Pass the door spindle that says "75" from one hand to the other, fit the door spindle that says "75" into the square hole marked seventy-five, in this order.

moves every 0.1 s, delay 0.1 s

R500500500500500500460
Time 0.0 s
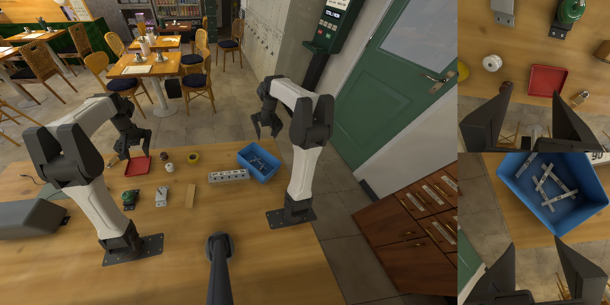C550 R542631384500600496402499480075 L397632354501600497402501480075

R499500497500495500460
R497499493500488501460
R496499487500479502500
R495498482500471502500
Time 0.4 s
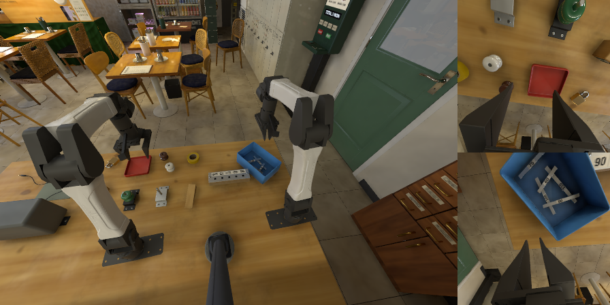C550 R542632383500600495404498471022 L398632354501600497402501480075

R495497480500466502500
R496496480499464502500
R497497479499463502500
R498498478499463502500
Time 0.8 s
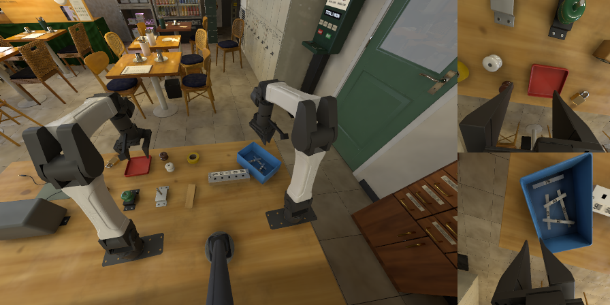C550 R541631377500600494421496439022 L398632354501600497402501480075

R498499477498463502500
R498499479499463501500
R498499480499464501500
R498498479499464501500
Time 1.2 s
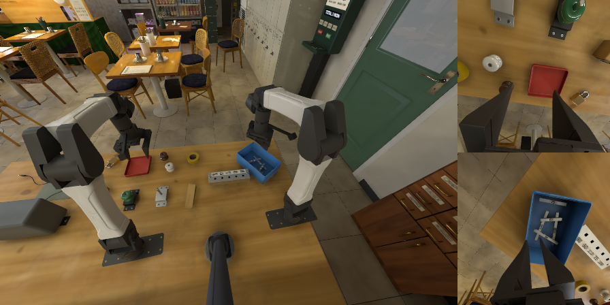C550 R540632369502600492464493407022 L398632354501600497402501480075

R499498478498464501500
R500499477497463501500
R501500477497463500500
R501500477497463500500
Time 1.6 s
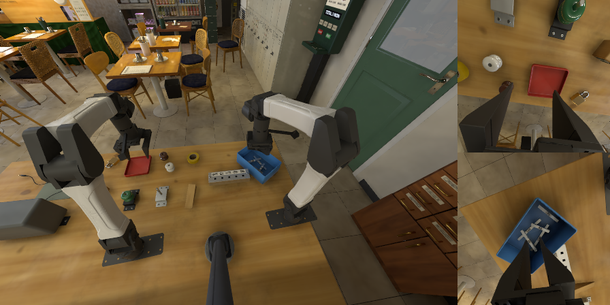C550 R540631361504599490510490401022 L398632354501600497402501480075

R501499478498464501500
R501499479498464501500
R501499482498469500500
R501499486498477499500
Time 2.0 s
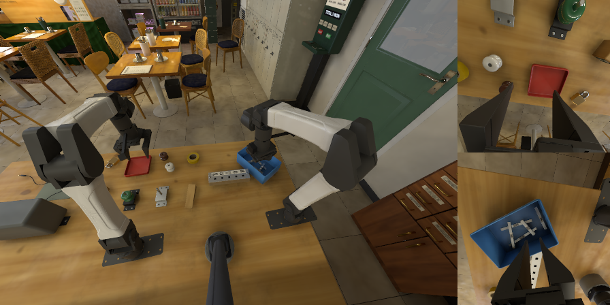C550 R539631354507599490553488416022 L397632354501600497402501480075

R502499490499486499500
hold
hold
hold
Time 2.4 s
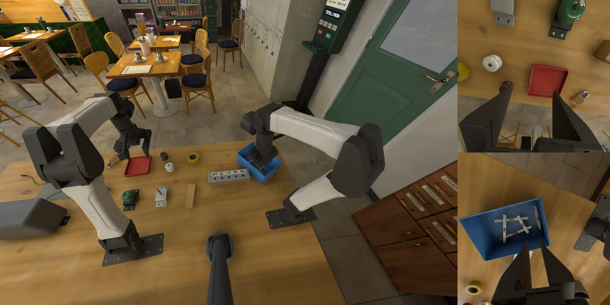C550 R539631351508599491566488426022 L398632354501600497402501480075

R506505502496500501494
R509511506491501503500
R515520509485501504500
R518527510483501504500
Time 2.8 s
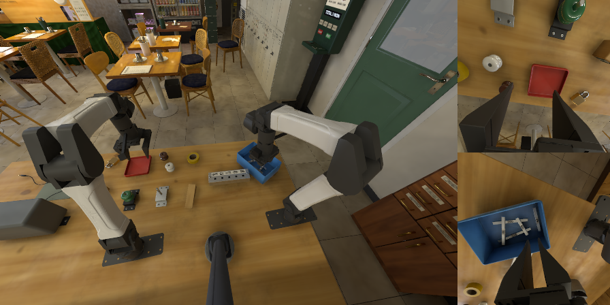C550 R541634353506599484565484426016 L397632354501600497402501480075

R516533507485500503500
R511537501488499501500
R507536495490499500500
R505531492491500499500
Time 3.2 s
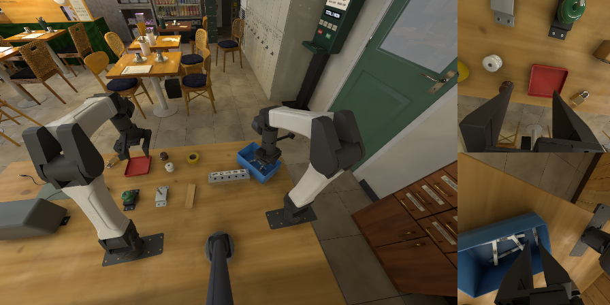C550 R547645355504594467566472430016 L398632354501600497402501480075

R503522493494500500500
R502515494496500500500
hold
R500506497
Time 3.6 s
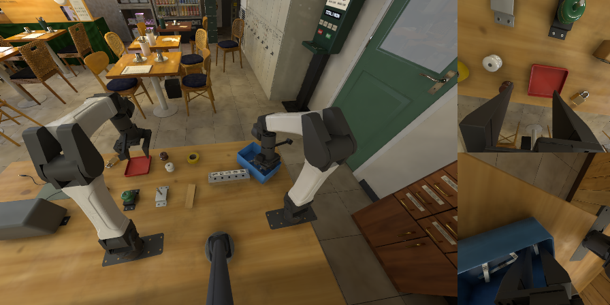C550 R548652353505592461565468432016 L397632354501600497402501480075

hold
hold
R500505498498500501500
R499508497
R499511496498500501500
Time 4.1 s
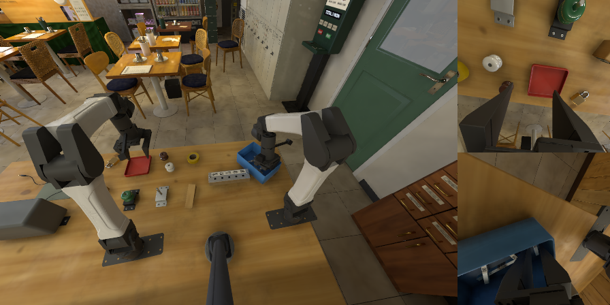C550 R548652353505592461565467432016 L397632354501600497402501480075

R500513495
R500512496
R500509497
R500506498
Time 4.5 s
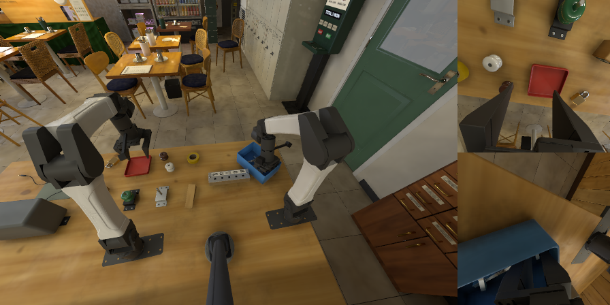C550 R547655352505592460566467432016 L397632354501600497402501480075

hold
hold
R499505498498500501484
hold
hold
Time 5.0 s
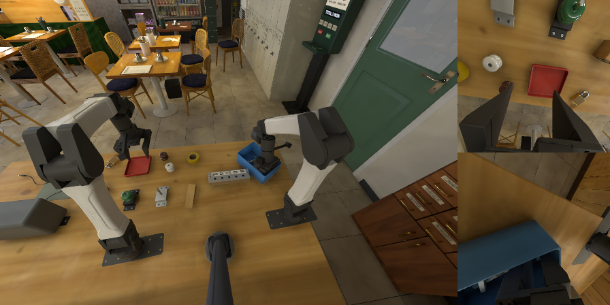C550 R548656352505592460566467432008 L398632354501600497402501480075

hold
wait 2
R498496499500500501500 L514497498502500497460
R496485501 L529494496504499493460
R495470504502501501500 L546489491507498488460
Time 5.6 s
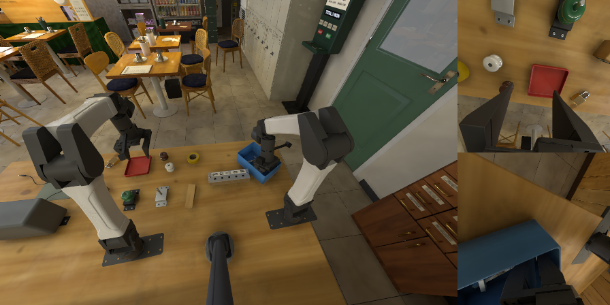C550 R547655352505592460566467432007 L399632354503600497402502480075

R492457510505501502500 L556485488509498484468
R488448511513502505500 L561482486510498482500
R482447510517504508500 L562482488510498482500
R466457504514509514500 L564482489509497482500
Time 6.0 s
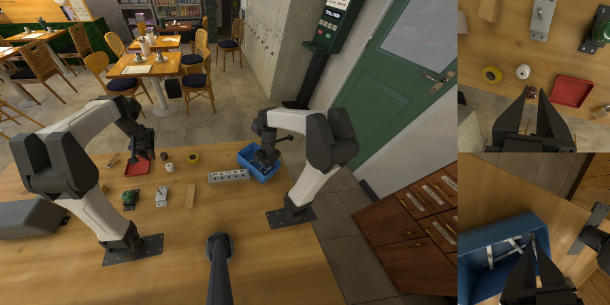C550 R545643354503594465566472430007 L417628351521598506405521479022

R450470499506515520500 L566483489509497482500
R440484493497518523500 L565482488508497482500
R437491491491519524500 L563481487508498482500
R435491489490519525500 L562481488509498482500
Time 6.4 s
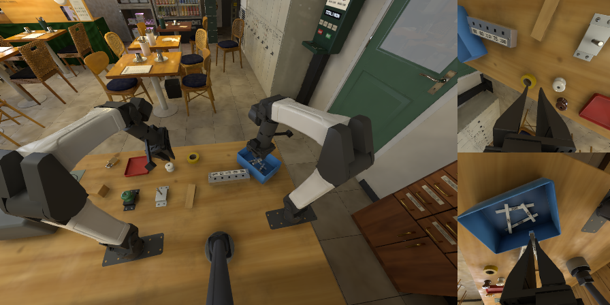C550 R533632355482595476559491420007 L438623348539591517411542480022

R435490488490519526500 L561482489509498482500
R435491487491519526500 L560482489509497482500
R440492485491518525500 L557484488508497483500
R454493486492513520500 L545487489506498486500
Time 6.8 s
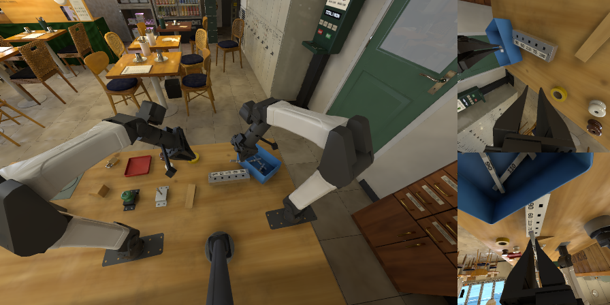C550 R506629350443578474536496407007 L464616344559575529426565484022

R469494490495509514500 L530492493504498491500
R483496495 L516496496503499496500
R492497496499501504500
R497498497
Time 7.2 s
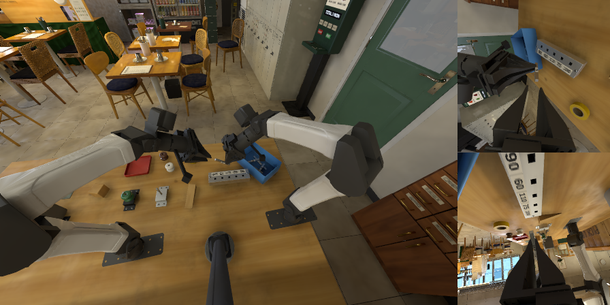C550 R493628347426564478524494403007 L477613341568565534435575487022

hold
L500500500500499499500
L501506503498499498500
L502513505495500497500
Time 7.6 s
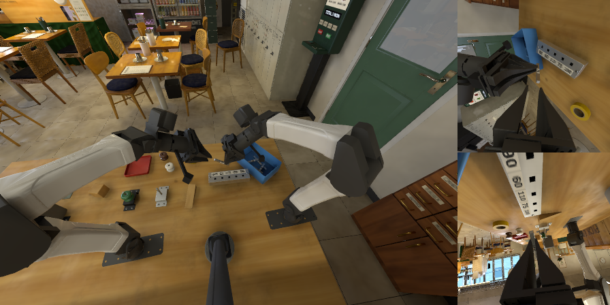C550 R493628347426563478524494403007 L477613341568564534436575487022

L506520508493501496500
L510524510493501496500
L514524508
L515521506
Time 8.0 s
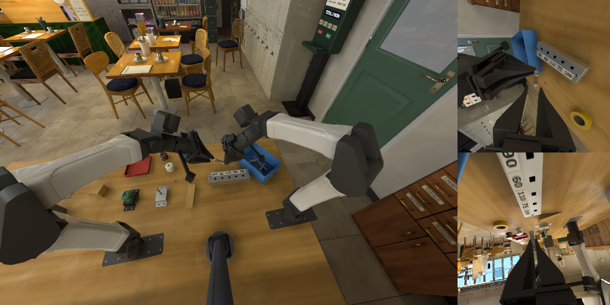C550 R493628347426563478524494403007 L479618344571563530438577484022

L513516503
L509512501
L505509501
hold
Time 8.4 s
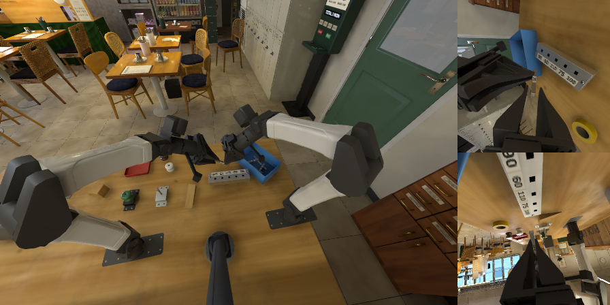C550 R493628347426563478524494403007 L483622345572563529440578483022

L501506500
hold
L501505500499500501478
hold
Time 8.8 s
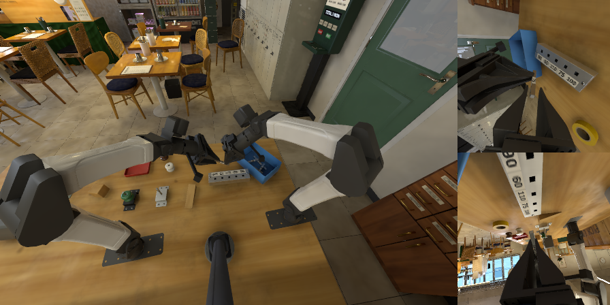C550 R493628347426563478524494403007 L484623346572563529440578483022

hold
hold
L500505500
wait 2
R498498498500500502538
hold
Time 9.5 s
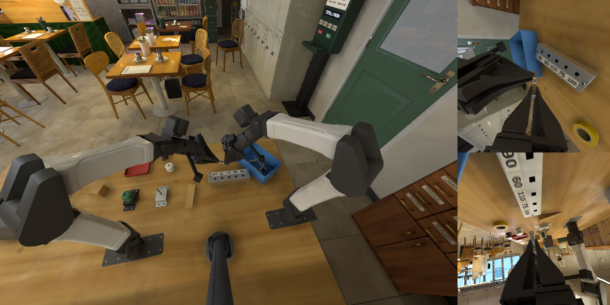C550 R493628346426563478524494403007 L484623346573562529440578483007

hold
hold
hold
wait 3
R503493500 L500505500499500504500
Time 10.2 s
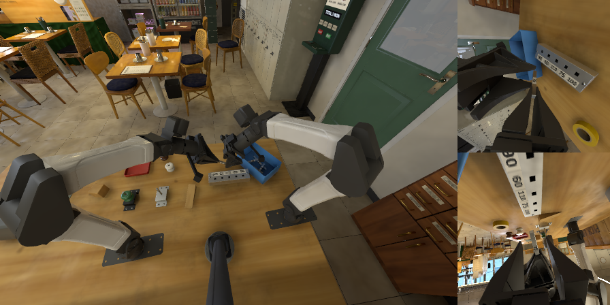C550 R493628347426563478523494403045 L484623346573562529440578483007

R511485504501500502500 L501505499499501508500
R522476507502500501500 L503504499498502514500
R534468512504501499500 L505502499498502519500
R543467513505501496500 L505502499498502523500
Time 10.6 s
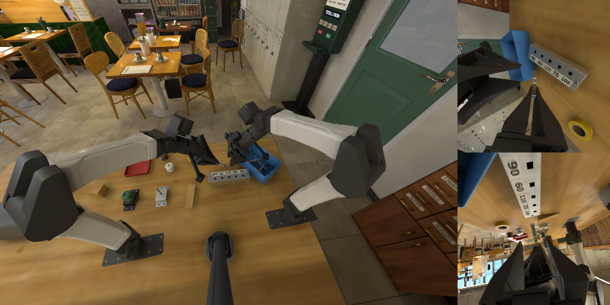C550 R499625348427564479523494403045 L484625345564572526430569482007

R546472512504501494500 L504504499498502525500
R542479509503500494500 L503505499497502525500
R533485506502500496500 L503505498497501525500
R521491504 L503505497496501525500
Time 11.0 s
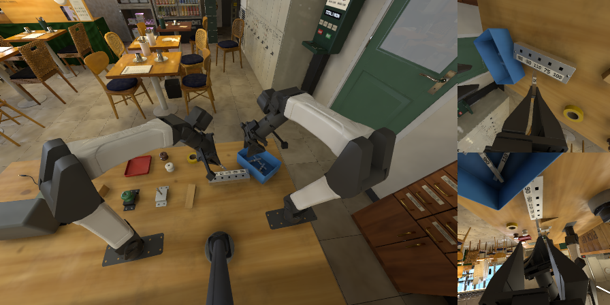C550 R514615352431570483521497402045 L485627344539589522412543481007

R511496503 L504505496496501526500
L504507496496501524500
R502499502501500499500 L503509496497501522500
L502509496498500516500
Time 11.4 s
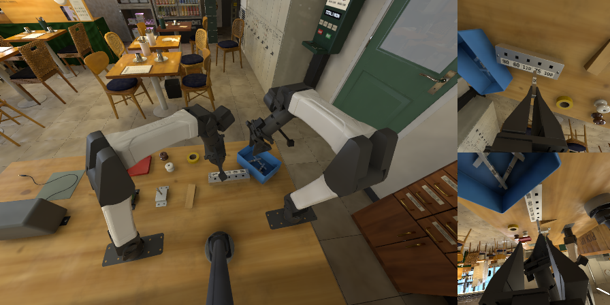C550 R518614353432571483521497402045 L486629343509598518403513481007

L502507497
L502505498
hold
hold
L502509500500501502500
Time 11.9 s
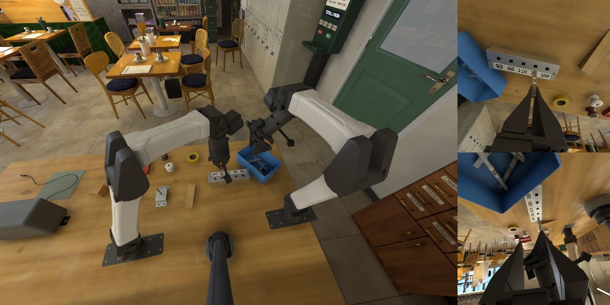C550 R518614353432571483521497402045 L486631342500599516402503481007

L502514499499503503500
L501516499498504503500
L500514499498503503500
hold
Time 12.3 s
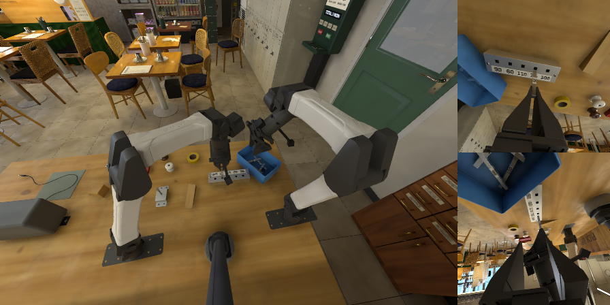C550 R518614353432571483521497402045 L487633342499599516401501484007

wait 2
L501504499500500501500
L502503499500499500500
L502504498500498500500
L501505498
L500507499
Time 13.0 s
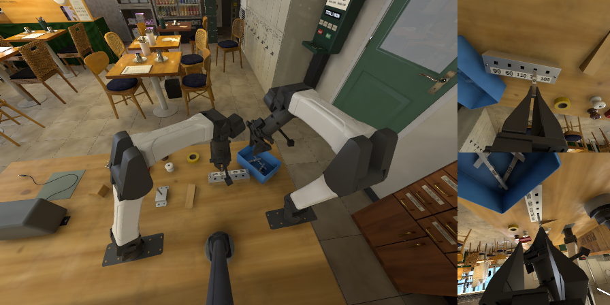C550 R518614353432571483521497402045 L487634342498599515401500483007

L500507500
L501507500
L500508499
L500507499
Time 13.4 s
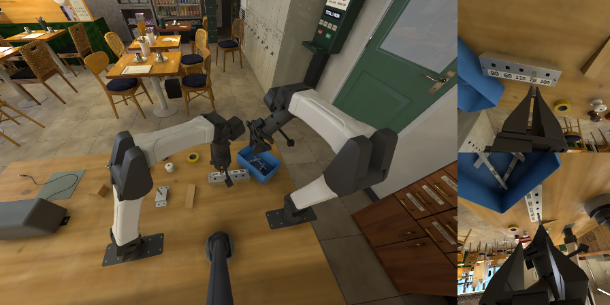C550 R518614353432571483521497402045 L487637341497599515402500483007

L500506498
hold
hold
hold
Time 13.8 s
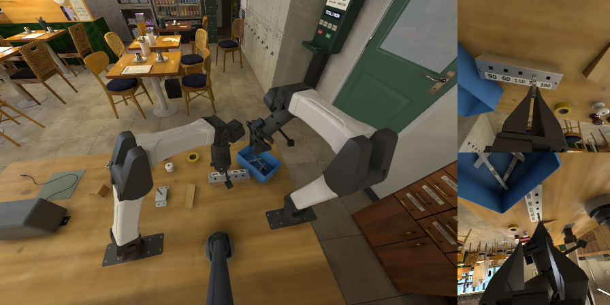C550 R518614353432571483521497402045 L487640341497599515402500483007

L500502498
L500507498
L499509499
L499509499
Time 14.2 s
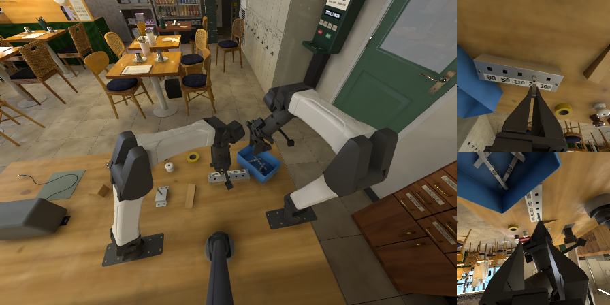C550 R518614353432571483521497402045 L487641341497599515402500483007

L500511498
L500515499
L499515499
L500515499
